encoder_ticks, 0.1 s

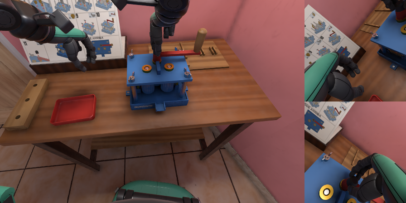R joints 124 21 -108 101 74 -63 75, 534 41 1011, 3 2 -100, 98 21 3, 17, tips 15 30 124, 25 62 125, 5 62 125, -10 43 56, -22 42 51. L joints 100 83 -83 129 73 -67 41, 463 258 994, 0 0 -100, -99 17 0, 26, tips 15 -26 125, 23 -68 126, 7 -67 125, -10 -40 66, -21 -39 60. Torso joints 227. Base. Head 6 46. Camera 141 9 1267, 58 8 -81, 11 -99 -2
3455,2292,823,3194,2892,1332,2898,17,15,30,124,25,62,125,5,62,125,-10,43,56,-22,42,51,3187,2988,1100,3516,2874,1282,2510,26,15,-26,125,23,-68,126,7,-67,125,-10,-40,66,-21,-39,60,227,0,0,2048,2120,2572

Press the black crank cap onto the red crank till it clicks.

3455,2292,824,3194,2894,1331,2896,19,15,30,124,25,63,125,5,64,125,-10,43,55,-21,41,52,3187,2989,1100,3517,2873,1283,2510,27,15,-25,125,23,-68,126,7,-67,125,-10,-40,66,-21,-39,59,227,0,0,2048,2121,2572
